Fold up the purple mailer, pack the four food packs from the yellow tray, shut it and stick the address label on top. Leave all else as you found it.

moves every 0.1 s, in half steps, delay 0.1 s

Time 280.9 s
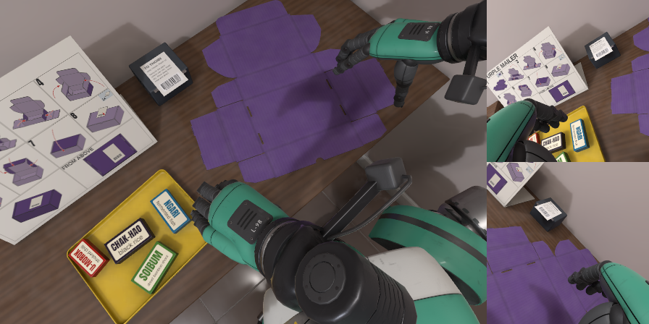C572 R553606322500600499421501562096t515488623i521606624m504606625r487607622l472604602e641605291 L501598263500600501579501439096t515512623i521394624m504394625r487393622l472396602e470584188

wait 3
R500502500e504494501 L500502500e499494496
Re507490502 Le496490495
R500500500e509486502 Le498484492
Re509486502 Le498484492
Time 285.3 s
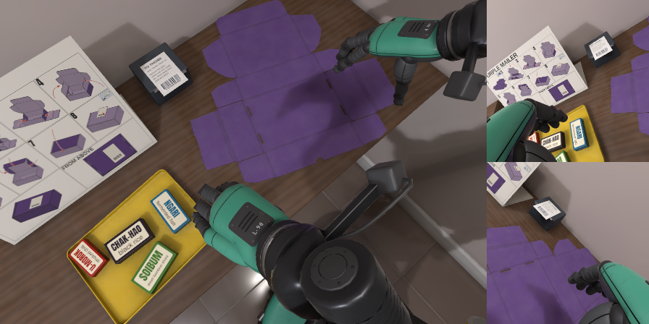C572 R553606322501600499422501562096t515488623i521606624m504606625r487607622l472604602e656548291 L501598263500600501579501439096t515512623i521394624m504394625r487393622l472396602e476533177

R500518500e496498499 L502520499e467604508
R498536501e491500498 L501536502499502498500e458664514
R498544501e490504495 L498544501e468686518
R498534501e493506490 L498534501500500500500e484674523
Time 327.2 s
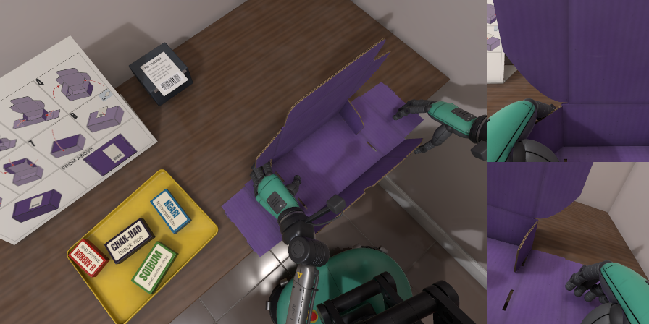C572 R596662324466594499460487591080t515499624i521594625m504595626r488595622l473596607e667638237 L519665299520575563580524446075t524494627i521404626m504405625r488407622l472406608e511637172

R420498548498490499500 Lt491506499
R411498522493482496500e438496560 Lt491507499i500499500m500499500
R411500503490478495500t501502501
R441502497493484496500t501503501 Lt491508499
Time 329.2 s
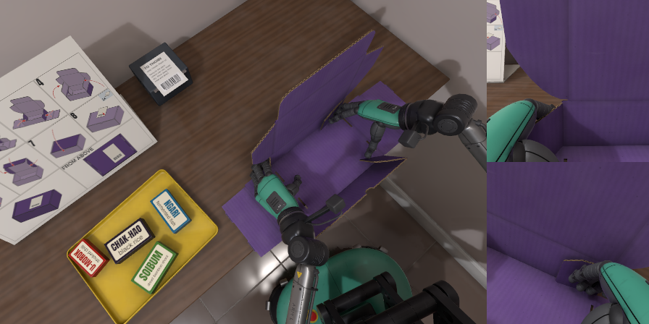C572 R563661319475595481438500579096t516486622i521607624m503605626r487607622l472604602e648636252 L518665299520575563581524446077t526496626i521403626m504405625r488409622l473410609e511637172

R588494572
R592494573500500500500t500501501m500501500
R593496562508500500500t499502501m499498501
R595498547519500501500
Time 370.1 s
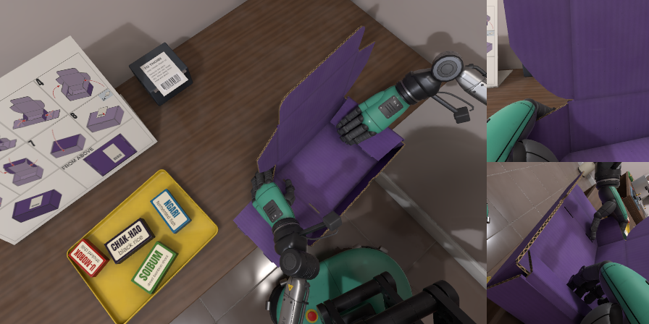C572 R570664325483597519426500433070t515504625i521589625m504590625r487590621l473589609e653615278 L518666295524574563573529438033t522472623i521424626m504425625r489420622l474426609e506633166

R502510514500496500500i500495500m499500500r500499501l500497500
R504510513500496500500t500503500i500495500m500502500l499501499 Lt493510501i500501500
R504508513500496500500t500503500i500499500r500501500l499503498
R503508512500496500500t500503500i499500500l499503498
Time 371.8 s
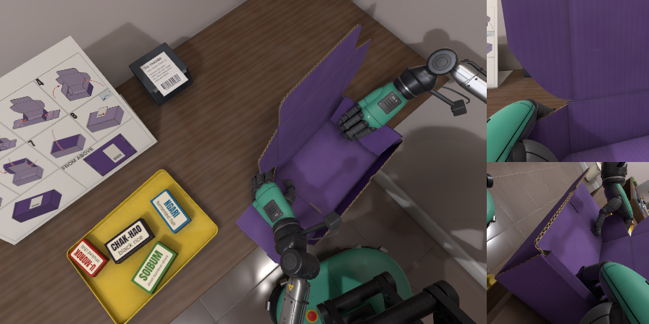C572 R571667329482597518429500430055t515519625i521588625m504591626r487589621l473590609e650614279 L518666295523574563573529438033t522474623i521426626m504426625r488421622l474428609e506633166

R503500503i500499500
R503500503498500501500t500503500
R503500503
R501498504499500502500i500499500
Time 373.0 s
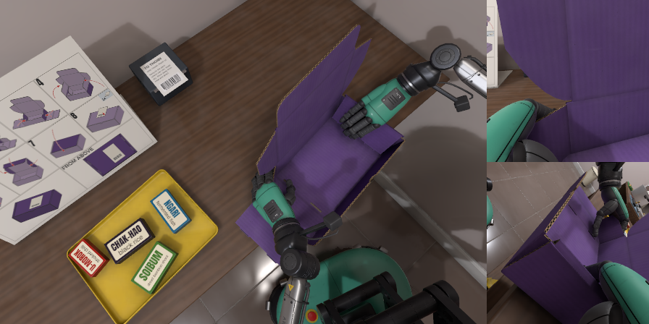C572 R573666330480597515430496429047t515529624i522590625m504592626r487590621l473590609e650613280 L518666295524574563573529438033t523474623i521426626m504426625r488421622l474428609e506633166

R502498506499500502500
Rt500502500
R503498503
R503498503498500501500t500502500
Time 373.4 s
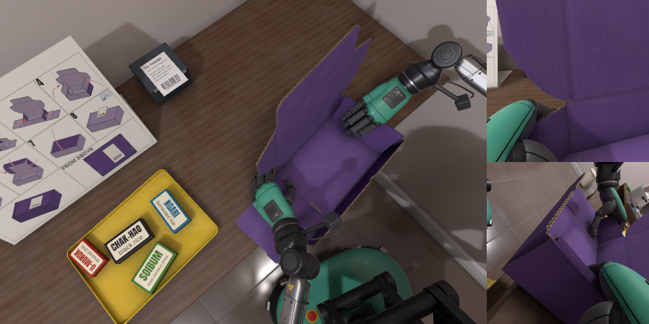C572 R573666331479597515430495429046t515531624i522590625m504592626r487589621l473590609e650613280 L518666295524574563573529438033t523474623i521426626m504426625r488421622l474428609e506633166

Rt500502500
Ri499498500
hold
hold
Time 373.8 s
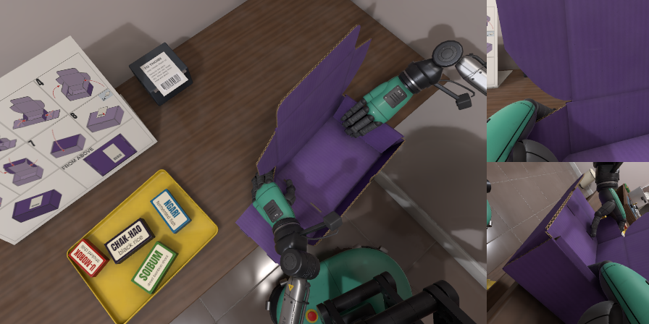C572 R574666331478597514430495429044t515532624i521590625m504592626r487589621l473590609e650613280 L518666295524574563573529438033t522474623i521426626m504426625r488421622l474428609e506633166

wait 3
Rt500501500
Rt500499499i500497500r500499500
Rt501511496i500490501m500496500r500498500
Rt502524489i500482500m500492499r500496500l500499500
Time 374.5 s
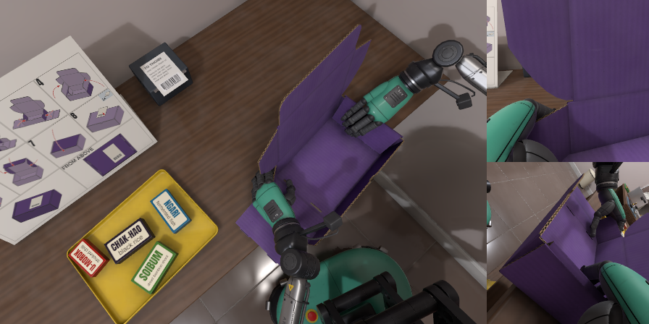C572 R574666331478597514430495429040t516535623i521588625m504591626r487588621l473590609e650613280 L518666295523574563573529438033t522474623i521426626m504426625r488421622l474428609e506633166

Rt504533483i499477498m500489499r500494500l500498501
Rt503523487m500492499r500494500
Rt503521489i499482496m500491499r500494500l500498501 Lt493506501
Ri500482496m500493499r500494500l500499500
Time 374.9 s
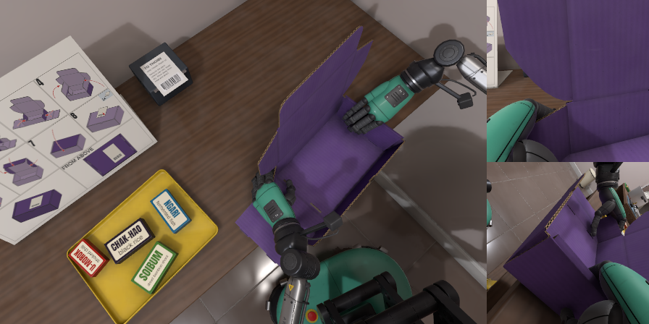C572 R575666332479597514430495429010t517552617i521574625m505579624r487581621l473588609e650613280 L519666295524574562573529438032t522473623i521426626m504426625r488422622l474428609e506633166

Rt503519491m500493499r500494500
Rt503521489i500486496m500495499r500495499
Rt503522488i499486496m500496499r500495499l499501500
R489500497500500500500t503523487i499486496r500495500
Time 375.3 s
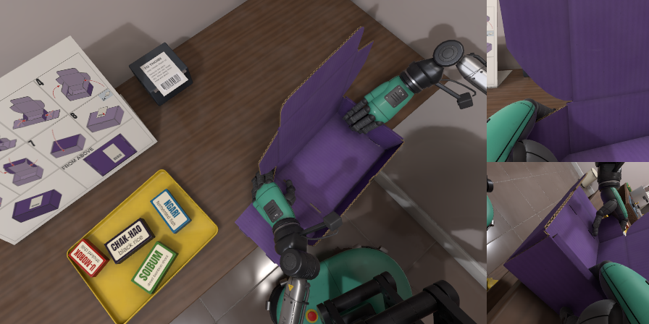C572 R575666332479597515430496429005t517553618i521571625m505573624r488574621l473587610e650613280 L518666295524574562573529438032t521473623i521426626m504426625r489422622l474428609e506633166

R484502494502498499500i499485496m500497499r500496500
R479504492503496497500r500496500
R476504490503496497500t503523486m500496499
Rr500498500
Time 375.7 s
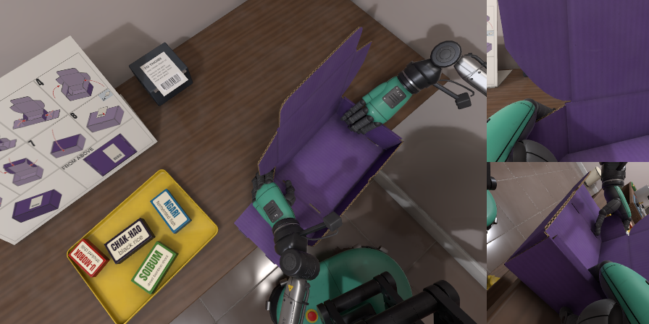C572 R573666332481597517431500427004t517552619i521570625m505572623r487572621l472588610e649613281 L518666295524574562573528438032t519472623i521425626m504426625r489423622l474429609e505633166

R483506492t503524485m500497500r501500500
hold
Rr500499500
Rr500498499 L501526498
R488506493
hold
R488506495r500497500
Rm500497499
Rt502524485
R488506495r500499500
hold
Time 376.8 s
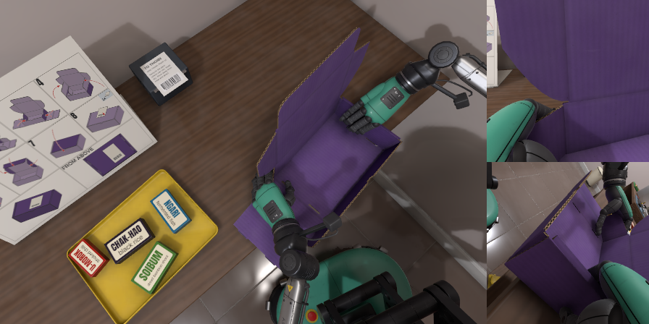C572 R573666332481597517431499427004t517553619i521571625m504572624r488573621l472588610e648613281 L518666295524574562573528438032t519472623i521425626m504426625r489423622l474430609e505633166

hold
R489506497t502523486
hold
Rr500498499
hold
Rr500497499
Rr500496499
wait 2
R493504496511502509500e530510489
R496504495523504520500
R500504494529506527500
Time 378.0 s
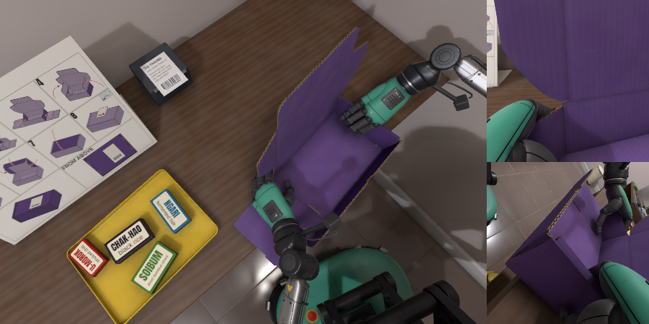C572 R573666332476594524431501428004t516553619i521571625m504573624r487573621l472588610e654614279 L518666295524574562573528438032t519472623i521425626m504426625r489423622l474430609e505633166

R501504496529506529500m500496498
R501504498529506529500r501494499
R502506499529506529500t503523486i499484496m500494498
R504510501526504526500t502524486i499484496
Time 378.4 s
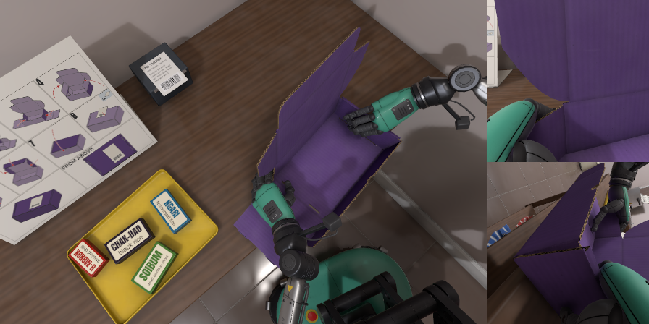C572 R573665332461582541428500431005t518552620i522571625m505573624r488573621l472588610e664619271 L518665294524574562573528438031t520472622i521425626m504426625r489424622l473430609e505633166

R505518503525504522500t501525485
R506524505518502518500t501529483i499485496m500494498
R504530505t503530481i499482495m500494499
R504532507
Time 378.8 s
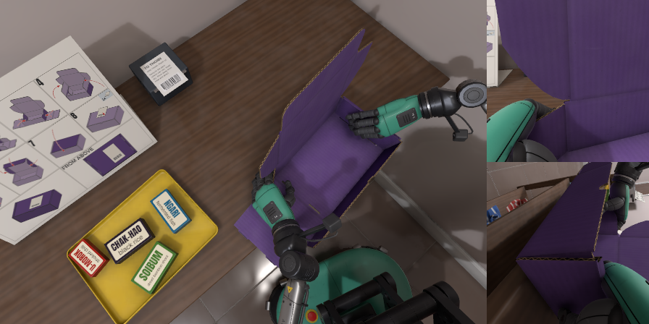C572 R573665331457576549425501434004t518552621i522570625m505572624r488573622l472588610e668621268 L518665294525574563573528438031t521471622i521425626m504426625r488425622l473430609e505633166

Rt503530480i498481494
Rr500495499
R504530507509494510500
hold
hold
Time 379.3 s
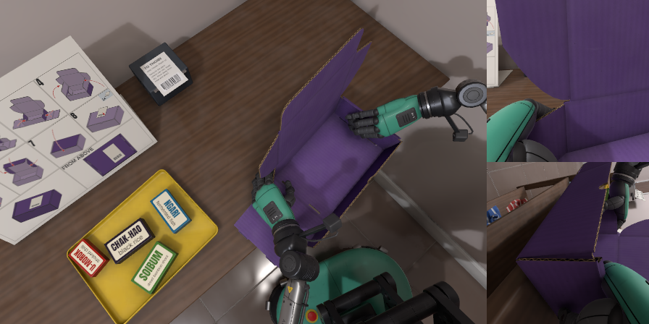C572 R573665331458577549425501434004t518552621i522570625m505572624r488573622l472588610e668621268 L518665294524574563573529438031t521471622i521425626m504426625r489425622l473430609e506633166

R501522504t502527483i499483495m500494498
R501516502t501521488i499487496m500496499r500496499l500501500
R501514502t500517491i499489497m500498499
R501514502508494512500t500514493i499491498m500499500r500497499
R501516504t499513494i499492498
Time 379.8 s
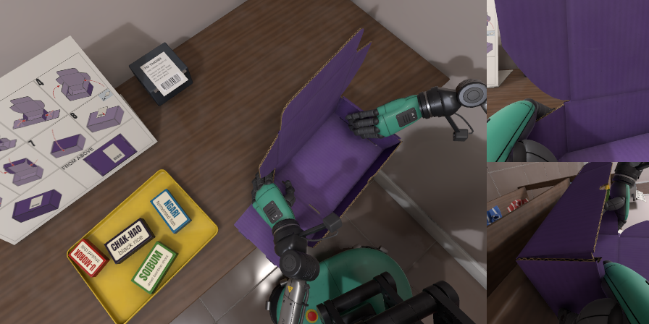C572 R573665331458576549425501434005t518551622i522570625m505572624r488573622l472588610e668621268 L518665294524574562573528438031t521472622i521425626m504426625r489425622l473430609e505633166

R501518504t499511495i499494499m499500500r499498500l500502499
R501522504t499510496
R501526504i499495499
R503530503t498509496
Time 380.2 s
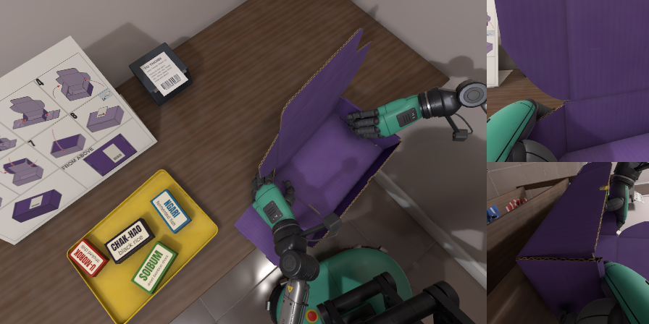C572 R573665331457575549425501433006t518550622i522570625m504573624r488573622l473587610e668621267 L518665294524574562573528438031t521472623i521425626m504426625r489425622l473430609e505633166

R503532503r500497499
R503532503t498509496 L502526499494498495500
R503532503t499508496
Ri499496499r500498500
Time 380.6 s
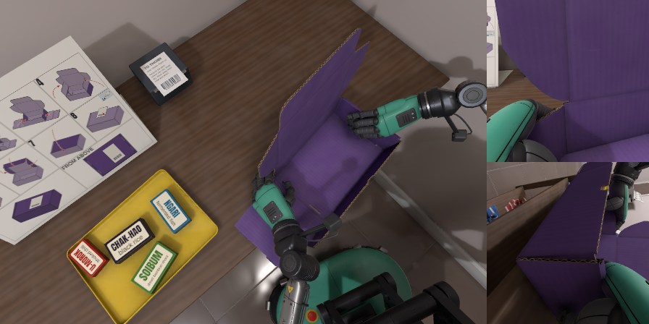C572 R572665331457576549425500434007t518550622i521570625m504573624r487573622l473587610e667621267 L518666294524574562573528438032t520472623i521425626m504426625r489425622l474430609e505633166

hold
hold
R503522503i500495499
R502516501510496507500t500515493i500492498m500498499r500497499
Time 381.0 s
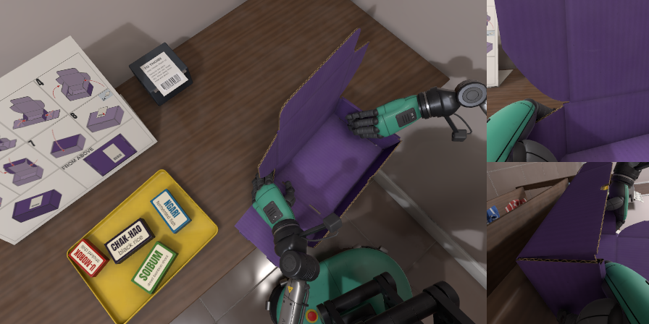C572 R572665331457576549425500434007t518550622i521570625m504573624r487573622l473587610e667621268 L518666294524574562573528438032t520473623i521426626m504426625r489425622l474430609e505633166

R502512501514500504500t500518491i500490497m500497499r500496499l499503499
R500510500515504500500t500519491
R498510501514508498500t500518491i499489497
R498512501513508500500
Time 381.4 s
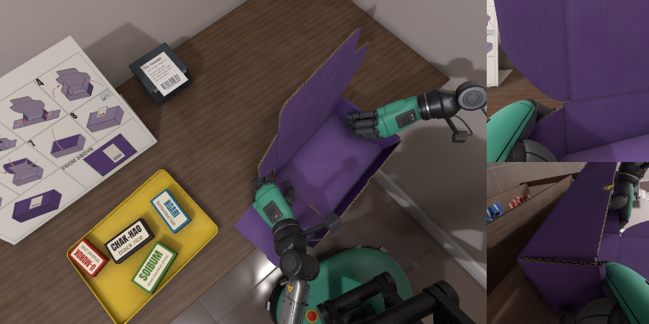C572 R573665331461575553424506436005t518551622i522571625m504573624r487573622l473586610e669621267 L518666294524575562573528438032t520473623i521426626m504426625r489425622l474430609e505633166

R498516501509504502500 L502526499
R499520502
R499524502
R499528502
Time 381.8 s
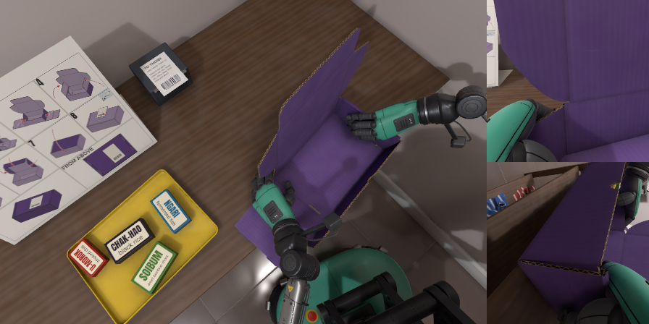C572 R573665331462573557422508438005t517551622i521570624m503573624r487573622l473587610e670621266 L518666294524575562573528438032t520473623i521426626m504426625r489425622l473430609e505633166

hold
hold
hold
R499518504t501513494i500492499m501499500r501497499l500503499
R499510504501496504500t500510495i500494499m501500500
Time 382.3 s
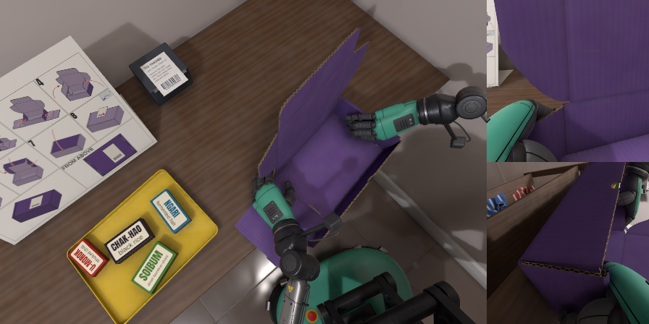C572 R573665331463573557422508438006t517551622i521570625m504573624r487573622l473587610e670621266 L518666294524574562573528438032t520473623i521426626m504426625r489425622l473430609e505633166

R499504504500494506500t500507497i500495500r500498500
R499498504500492506500t500506498i500496500m500501501r500499500
R499498504500494506500t499505498i500497500
Rt499505498i500498499
